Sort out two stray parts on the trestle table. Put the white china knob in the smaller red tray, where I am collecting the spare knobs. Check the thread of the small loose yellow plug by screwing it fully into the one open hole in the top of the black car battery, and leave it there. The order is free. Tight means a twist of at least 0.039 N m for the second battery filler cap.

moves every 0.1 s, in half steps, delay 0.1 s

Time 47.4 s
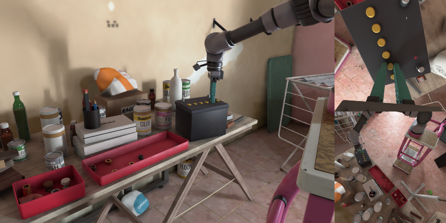C520 R554589534500600500518500598016e616484471

R500496497501612499500
R500496497500614500500
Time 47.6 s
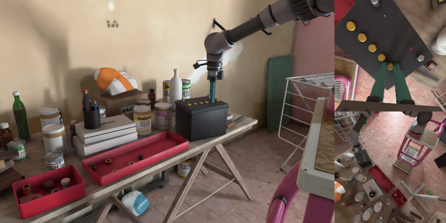C520 R554589534500600500563500578016e614481471

R500496497500614500500
R500496497500614500500
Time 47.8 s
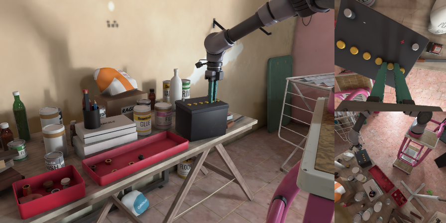C520 R554589534500600500584500555016e610477471

R500496497501614499500e469472496
R500496497501612499500
